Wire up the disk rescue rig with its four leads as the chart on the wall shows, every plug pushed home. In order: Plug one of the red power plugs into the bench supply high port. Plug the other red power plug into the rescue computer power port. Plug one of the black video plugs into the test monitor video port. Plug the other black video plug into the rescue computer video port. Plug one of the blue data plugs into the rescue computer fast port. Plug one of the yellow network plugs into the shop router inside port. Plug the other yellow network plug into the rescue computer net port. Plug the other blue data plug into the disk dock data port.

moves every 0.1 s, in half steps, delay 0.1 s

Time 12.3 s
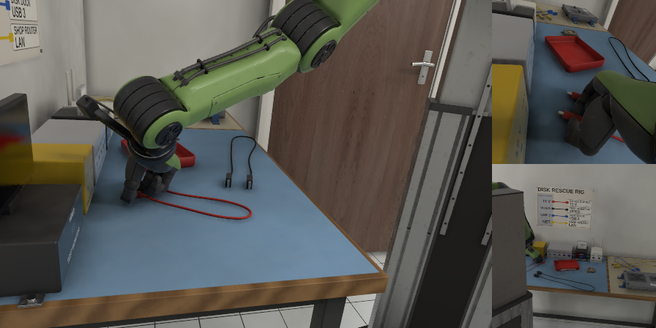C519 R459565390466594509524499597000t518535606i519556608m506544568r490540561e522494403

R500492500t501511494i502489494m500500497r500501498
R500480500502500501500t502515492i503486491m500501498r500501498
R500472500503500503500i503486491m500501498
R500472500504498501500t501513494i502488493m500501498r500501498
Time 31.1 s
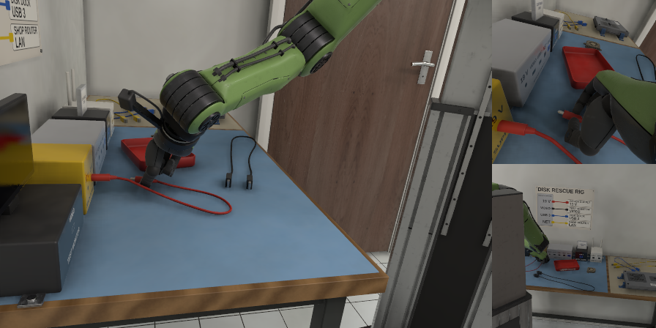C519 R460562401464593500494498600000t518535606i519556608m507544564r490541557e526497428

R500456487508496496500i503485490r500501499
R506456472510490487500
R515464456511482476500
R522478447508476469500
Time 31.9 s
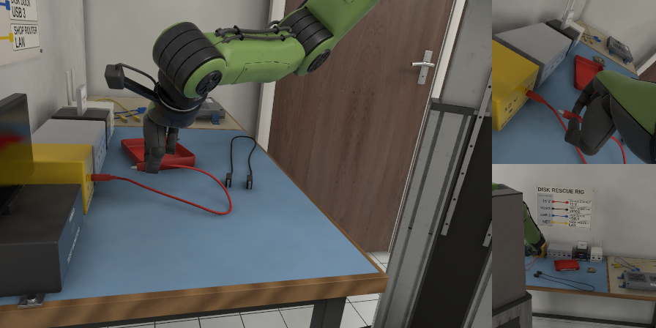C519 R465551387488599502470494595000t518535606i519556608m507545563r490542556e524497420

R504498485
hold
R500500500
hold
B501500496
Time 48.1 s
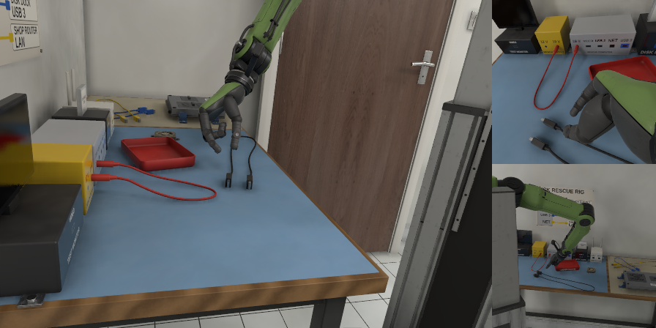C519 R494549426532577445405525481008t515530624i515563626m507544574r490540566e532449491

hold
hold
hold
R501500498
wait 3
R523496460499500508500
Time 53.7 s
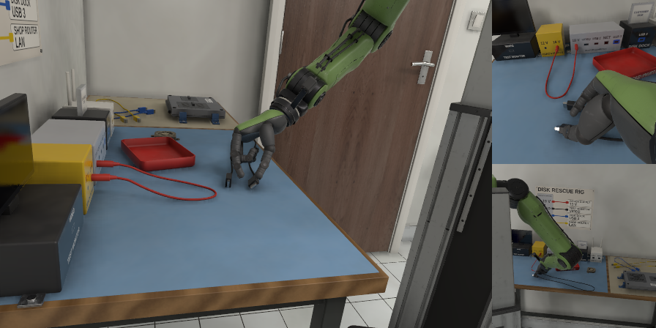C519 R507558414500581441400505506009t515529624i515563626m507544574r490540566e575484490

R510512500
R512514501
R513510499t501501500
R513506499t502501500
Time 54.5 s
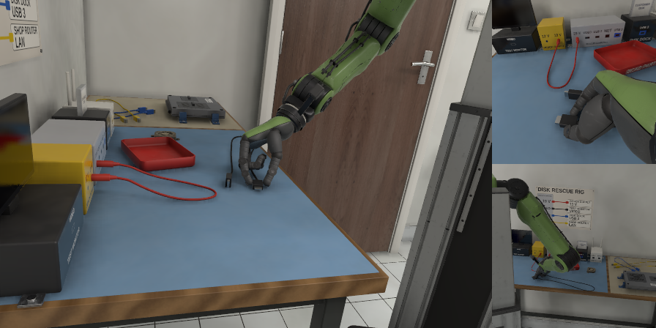C519 R511561415502581441400506506009t514530624i515564626m507544574r490540566e579486489

R500496500t501497500i500503499
R499478506500498498500t501492500i499508500
R498460518501498496500
R494452542502496492500t500496500i500504501
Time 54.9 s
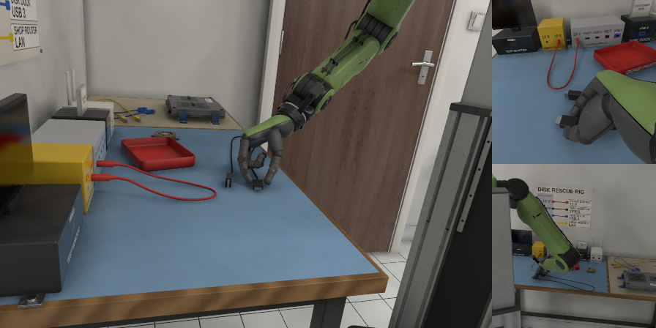C519 R511558415503581442400507505016t515525625i515568625m507544574r490540566e575481493

R490454557503494488500
R492464551505496487500i500499500
R493476535507498489500
R498488518
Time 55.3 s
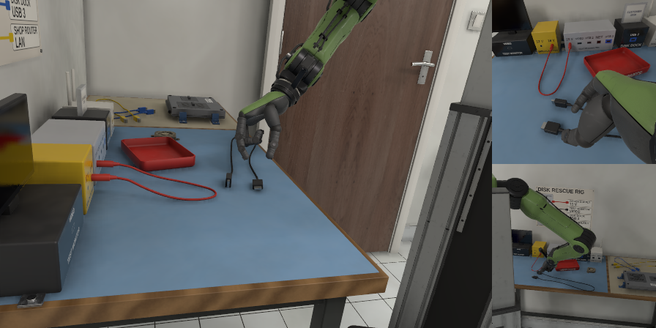C519 R510550425510582444401514503019t515523625i515571626m507544574r490540566e563466502

R501496506500500498500
hold
hold
hold
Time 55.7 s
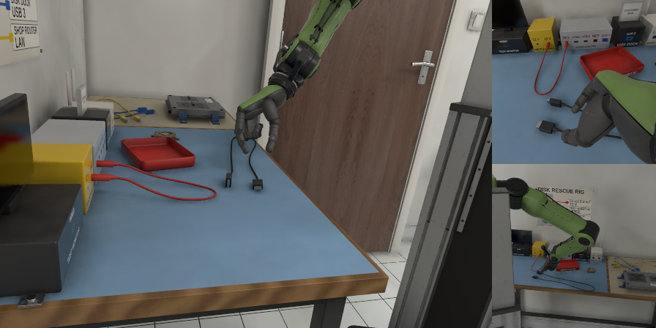C519 R509549427513582445401517502019t515523625i515570625m507544574r490540566e559461504

Rt500497501i500505501
Rt499486502i499517502
Rt500474500i500528500
Rt500470498i500529497
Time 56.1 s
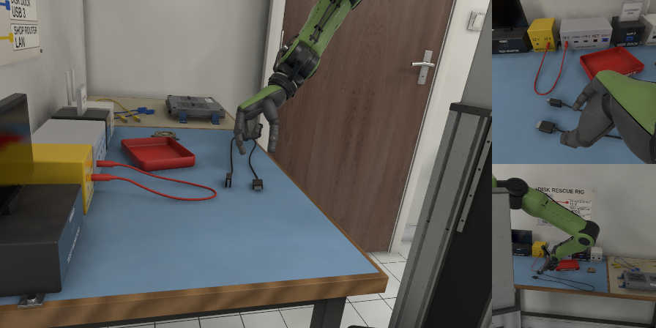C519 R509549427513582445401517502033t515515626i514581627m507544574r490540566e559461504

Rt501478496i501519496
hold
Rt500496499
Rt500499500
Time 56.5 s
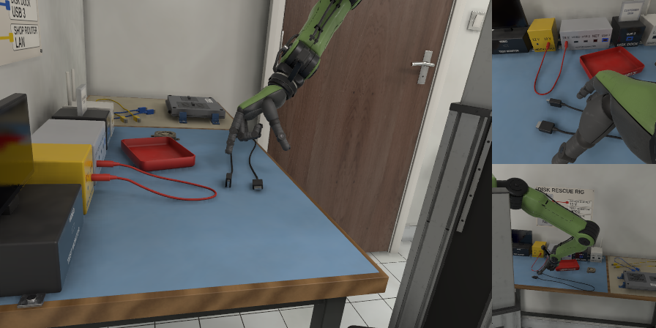C519 R509549427513582445401517502071t516489623i515605624m507544574r490540566e559461504

Rt501499500
Rt500499500
hold
R500500498501498502500t499512501i500486502
R503504495505496505500i500481497
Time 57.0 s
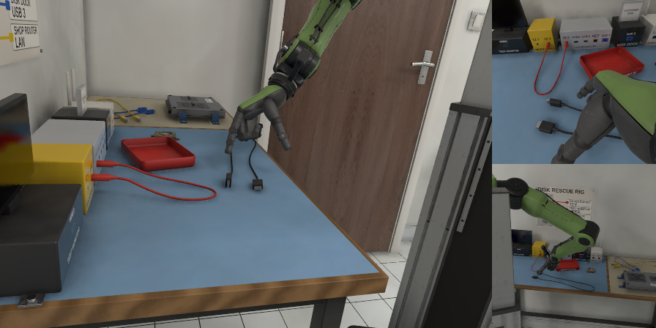C519 R509549427513582445401517502073t515487623i515606623m507544574r490540566e559461504

R507506489508494508500t500514501i500484495
R510510486512492511500t500508500i500487485
R510510484512492511500t500504498i501489486
R507508487510492509500t500507493i501489490
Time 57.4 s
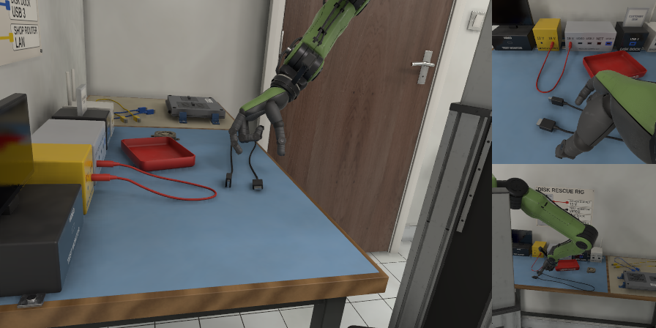C519 R511550425510587451401510498045t515503625i515581614m507544574r490540566e565468502

R504506491507494506500t500510485i501491496
R501504496503498503500t501511483i501497499
Rt501510488i501497500
Rt501510495
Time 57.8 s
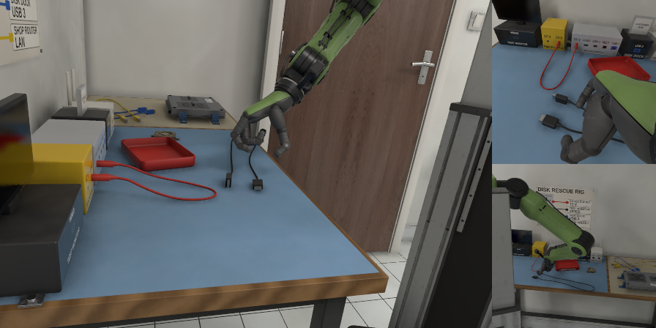C519 R511552424508589455400507496029t516514612i517572608m507544574r490540566e567470501

Rt500504500i501492498m500500499r500500499
Rt500501500i500499500m500500501r500500501
R500500498t500502499r500500501
R499514485497502503500t500501498i499500500m500500501r500500501
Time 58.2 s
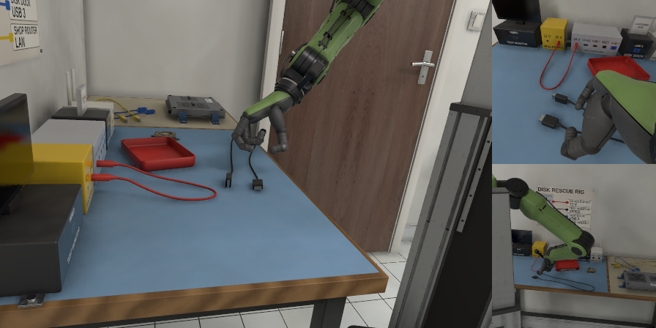C519 R511552424508589455400507496020t516521607i518568607m507544574r490540566e567471501

R500532467492504506500t500502499i499502500
R501540455490506506500i500501500
R502542451492504506500
R501538463
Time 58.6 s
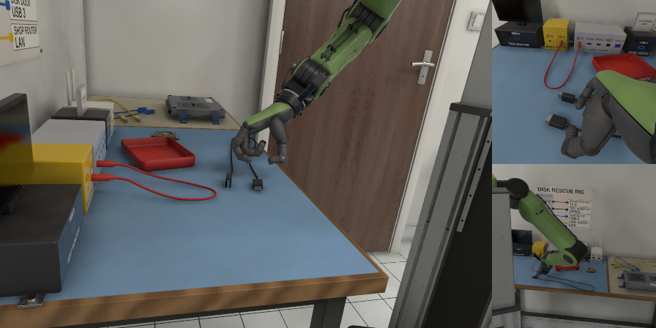C519 R511557418504587451400503498018t516523606i517570607m507544575r490540567e575481494

R500532482500502502500
R500524492500502500500
R499518496
R500510498
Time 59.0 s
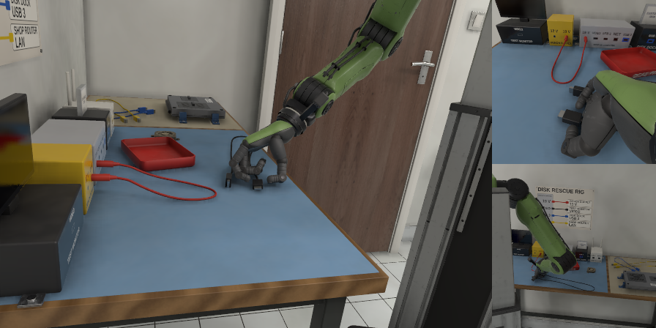C519 R511564413501587450400501499018t516523606i517570607m507544575r490540567e580489485

hold
hold
hold
hold
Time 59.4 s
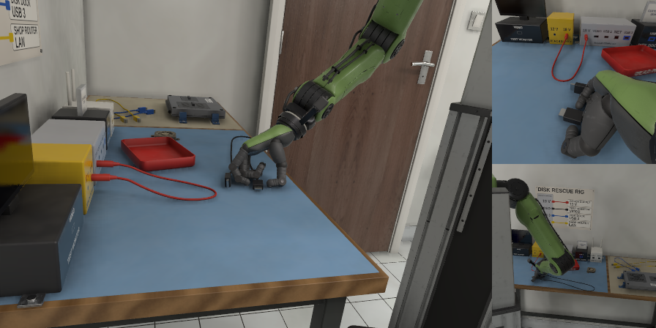C519 R511565413501586450400501500018t516523606i517570607m507544575r490540567e581490484

hold
R500500498t501506500i500494500
R500502500t501511500i501489500
Rt501511500
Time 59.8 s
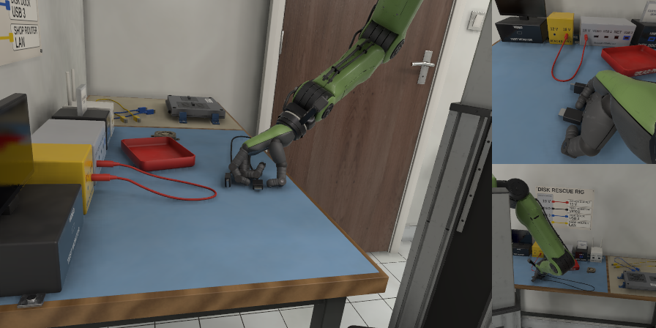C519 R511565413501587450400501500017t516524606i517569608m507544575r490540567e581490484

R500502500t500499500i500499500m500500499r500500499
Rt500500498i500499498m500500497r500500497
Rt501502498i501497497
Rm500500497r500500497
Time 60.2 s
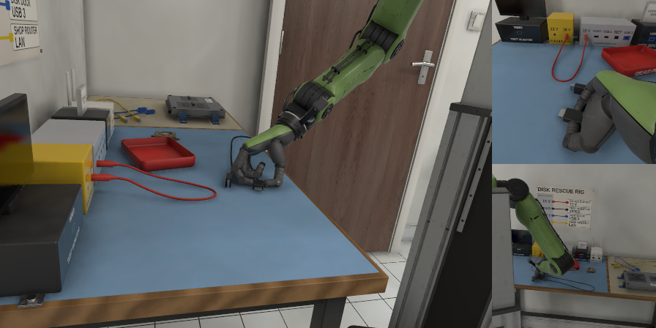C519 R511566413501586450400501500009t517530606i518563607m507544573r490540565e581490484

Rt501505499i501495499m500500497r500500497
R500498500t500505498i501494498m500500497r500500497
R500488500i501494499m500500497r500500497
R500478500i501494498m500500497r500500497
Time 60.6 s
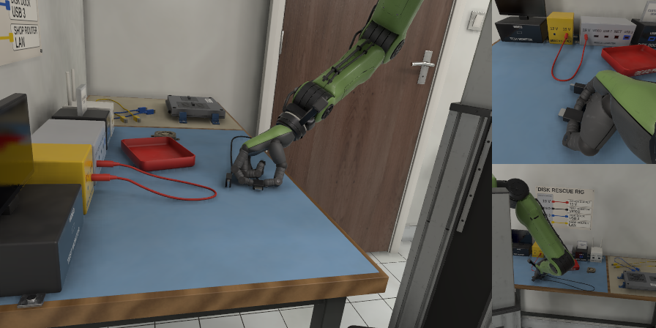C519 R511566413501587450400501500007t518531606i518562607m507544569r490540561e581490484

R500474498t500505498m500500497
R500472500m500500497r500501497
R491464502499506496500m500500497
R482456506499512494500
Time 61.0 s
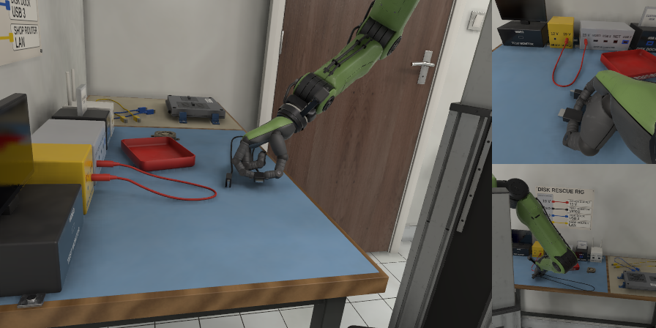C519 R511561413502587450400502499007t518531606i518562608m507544566r490540558e579488487

R476458515499524487500m500501498r500501499
R472466524500534484500
R474480531502540484500t500506497i501493496r500502499
R477492534501542486500t500507497i501491496
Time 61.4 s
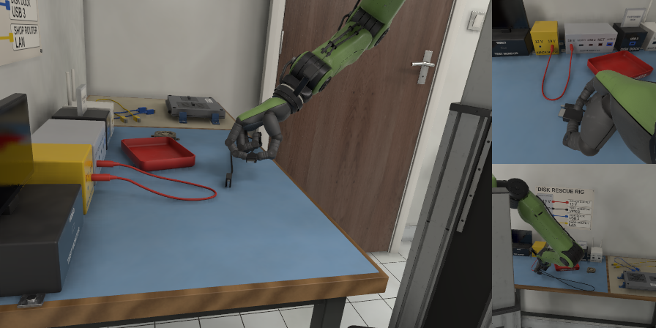C519 R506552416500586449402510516007t518531606i518562608m507545563r490542556e572482492

R481496535501544488500t500506497i501492496
R482498533501544488500t500505498i501494497
R484498531500544490500
R485498529498544491500
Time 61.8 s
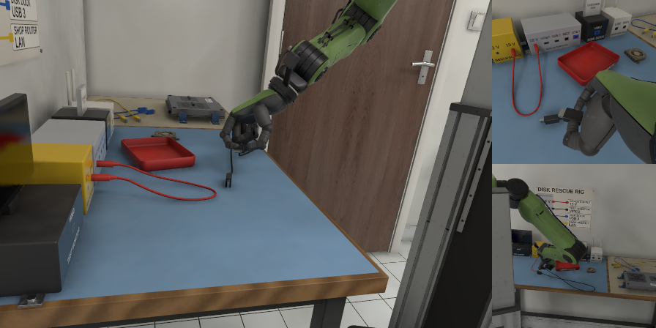C519 R502551423493587451413519546007t518531606i518562608m507545563r490543556e568481493

R487494528498544493500
R490494524497544495500
R493494519497536497500
R497496512499526498500
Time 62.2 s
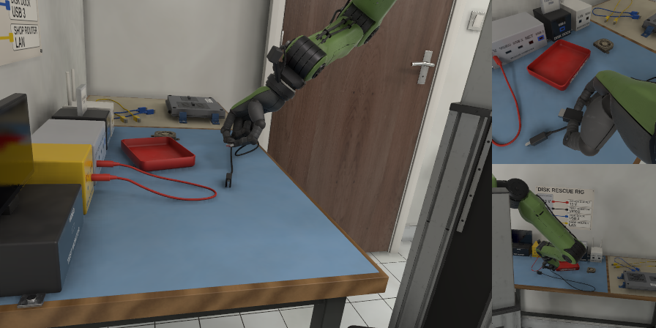C519 R499550429481586453433524571007t518531606i518562608m507545563r490543556e567482491

hold
R500498502500504500500
hold
hold
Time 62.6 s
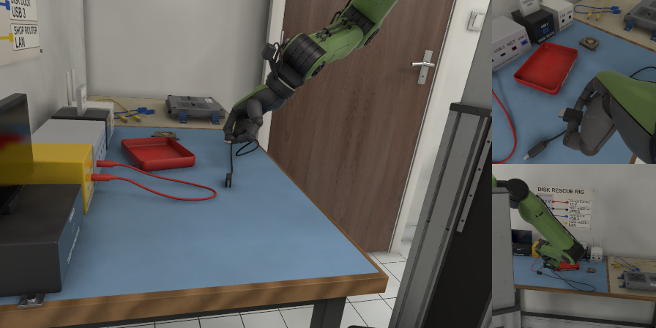C519 R498550431477586455442525578007t518531606i518562608m507545563r490543556e567483491

hold
B500500505
B500500515
B500500528
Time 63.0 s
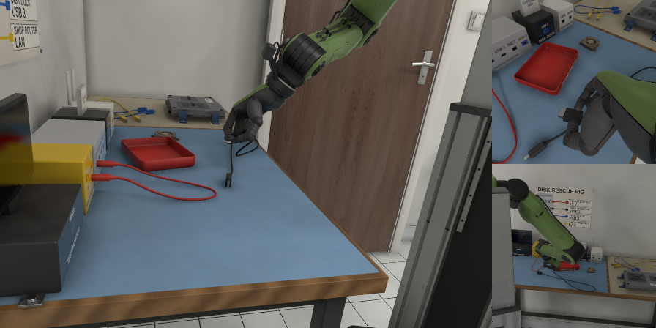C519 R498550429477586454441525577007t518531606i518562608m507545563r490543556e565483490

R499500498 B500500539
R499500496 B500500548
B500500557
B500500565
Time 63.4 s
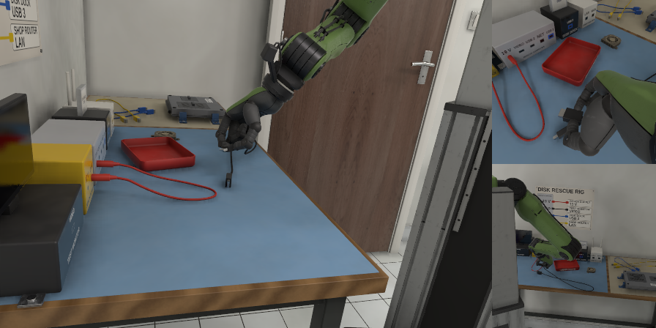C519 R497550414483586452433525570007t518531606i518562608m507545563r490543556e558483484

R501500498 B500500571
B500500576
B500500579
B500500581
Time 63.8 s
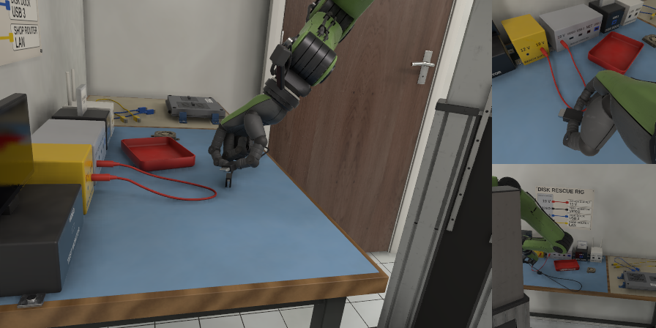C519 R499550387493586449420525554007t518531606i518562608m507545563r490543556e545483469

B500500581
B500500579
B500500576
B500500571
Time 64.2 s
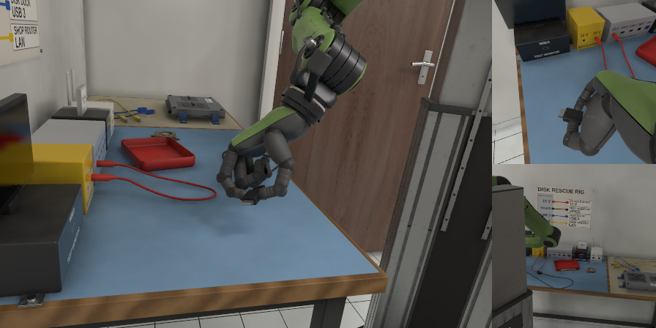C519 R508550359505586449409525534007t518531606i518562608m507545563r490543556e534483449

B500500565
B500500556
B500500547
B500500537
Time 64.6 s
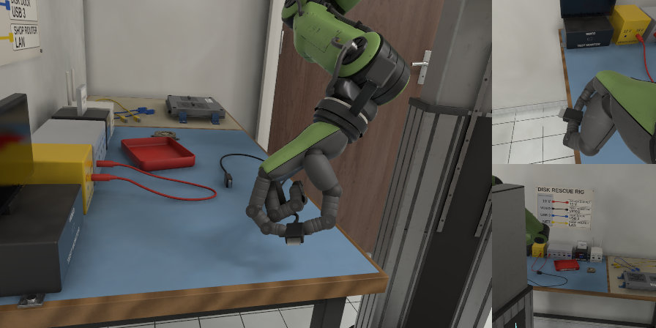C519 R521550338515586451404525515007t518531606i518562608m507545563r490543556e528483428

R499500503 B500500527
B500500516
R499500503
hold
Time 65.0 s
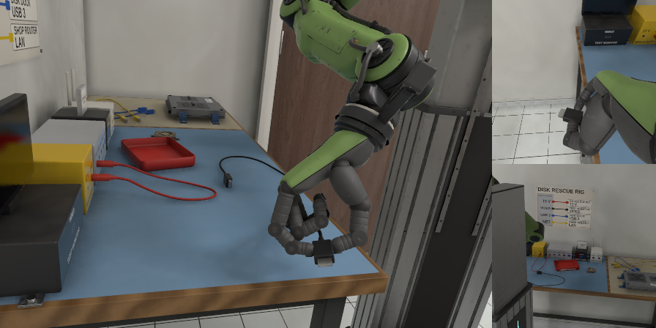C519 R525550332518586452404525510007t518531606i518562608m507545563r490543556e527483423

hold
hold
hold
R474492498503510505500
R446484497504522511500
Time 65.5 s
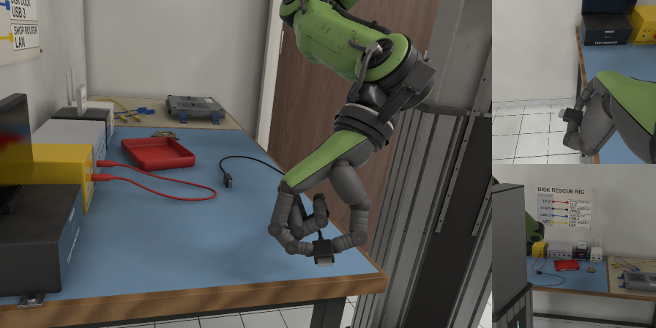C519 R525550333518586452404525510007t518531606i518562608m507545563r490543556e526483423

R421474497504532516500
R408470498504540520500
R403472503504546520500i501493496
R405478506502548520500t500507496i502491495
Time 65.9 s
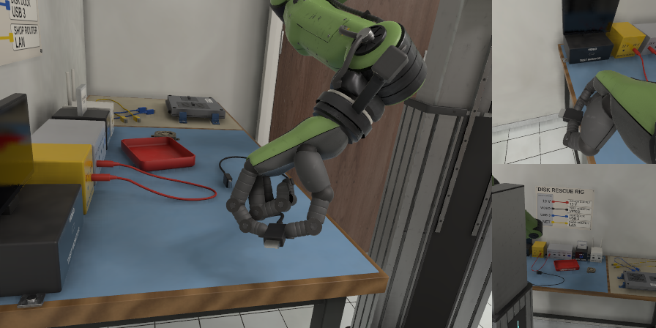C519 R509545333498588453406514531007t518531606i518562608m507545563r490543556e521480417

R410490510502548517500t500509496i502490495
R415502515503548514500t500511495i502488494
R421514518501548511500t500512494i502487493
R423524522501550511500t501514493i503486492
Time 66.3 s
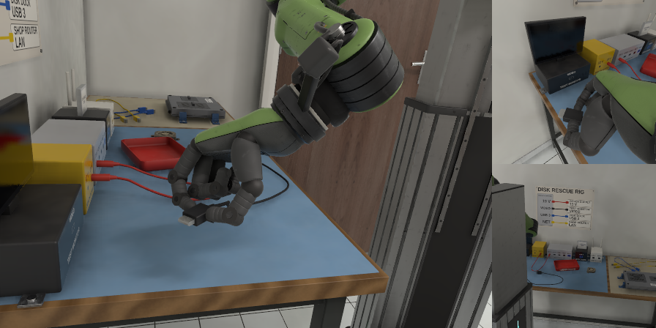C519 R489544335472587460421503562007t517531606i518562608m507545563r490543556e520482409

R424530528502550508500
R429536532502550508500t501515493i503484491
R432540537501548506500
R439542538502544504500
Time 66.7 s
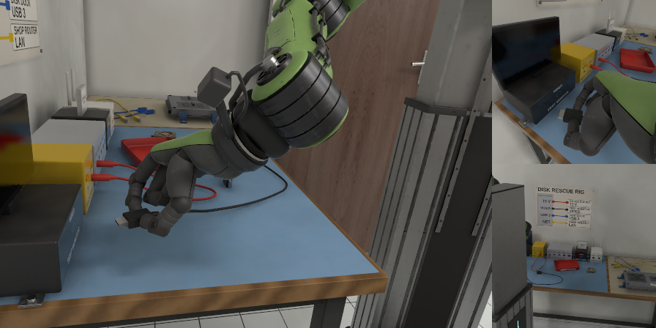C519 R472550341455586475449498586007t517532606i519562608m507545563r490543556e522486398

R455534534502534504500
R471524527499522503500
R486514517499512503500
Rt502511495i501488494
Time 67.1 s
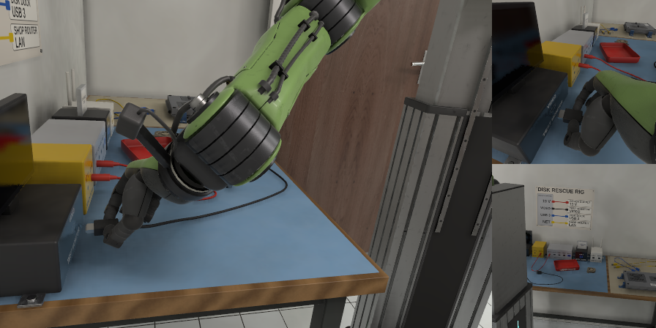C519 R462558349448584488473497596007t517532606i519562608m507545563r490543556e525488387

R500498500500500500500t501506497i500492496
hold
hold
R500500500
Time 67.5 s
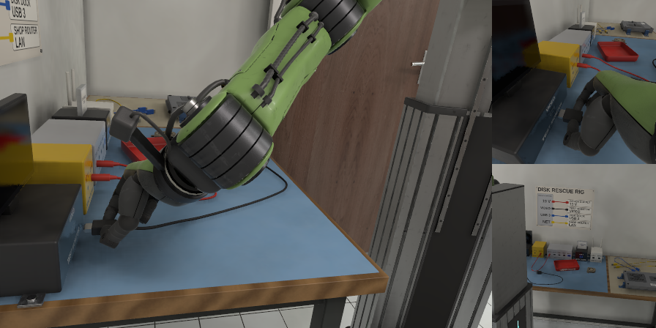C519 R461558349447584489474497597007t517531606i518562608m507545563r490543556e525488387

hold
R495500498500502500500
R488498495502504499500
R485498494
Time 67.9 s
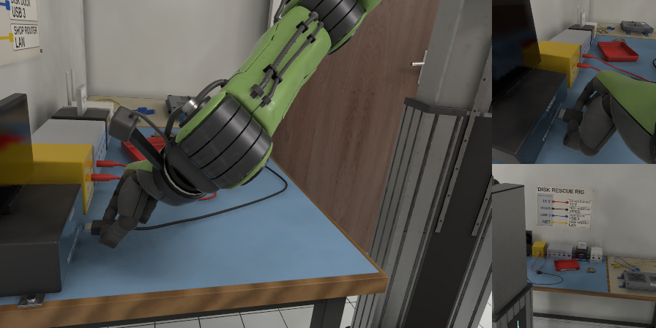C519 R461558349447584489475497597007t517531606i518562608m507545563r490543556e524487386

R488500495
R492500498500500500500
R493498499
R495498498
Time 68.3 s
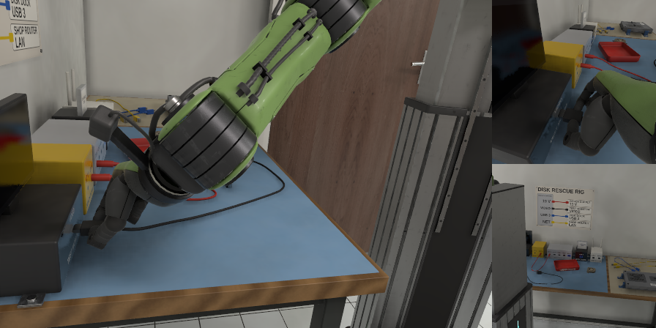C519 R458558348448585490476497597007t517531606i518562608m507545563r490543556e524487384

R494500497t501507497
R494500497t501508497i502490495
R495500498500500500500t501510496i502488494
Rt502512495i503487493
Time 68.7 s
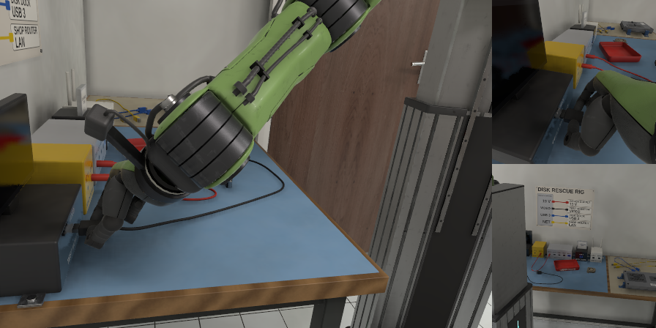C519 R458558348448585490476497597007t517532606i518562608m507545563r490543556e524487383

Rt503513494i503486492
Rt503515493i503484491
R497498495
Rt503517492i502482489
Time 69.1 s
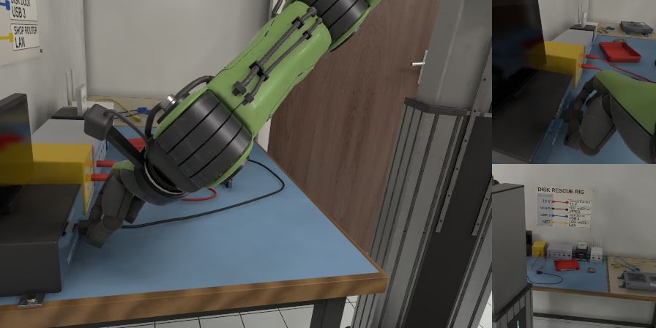C519 R458558349448585490476497597007t517532606i520562608m507545563r490543556e524487383

R496498493t503518491i502481488
R493498492
hold
R492498493
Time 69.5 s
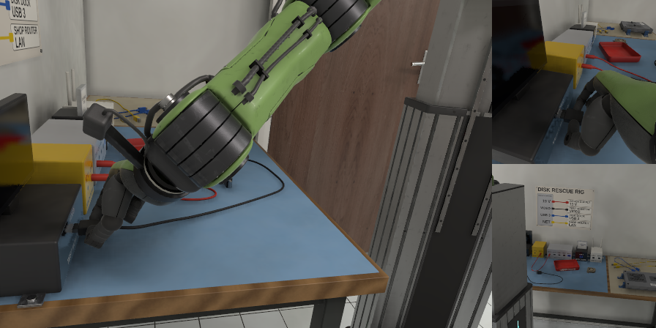C519 R458558348448585490476497597007t516532606i519562608m507545563r490543556e524486382

R489498492
R487498493498498501500
R487500493
R489502492499500498500
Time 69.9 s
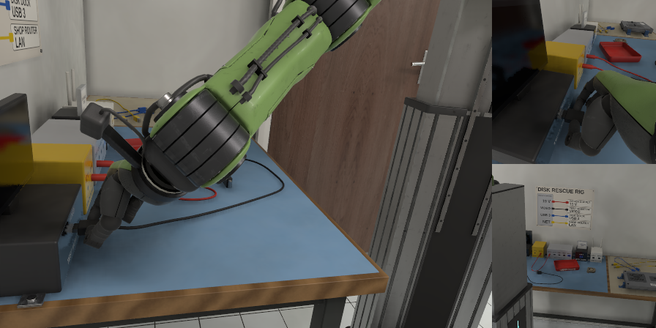C519 R457558348448585490476497597006t515532606i519563608m507545563r490543556e524486382

R491500491499500498500
hold
hold
hold
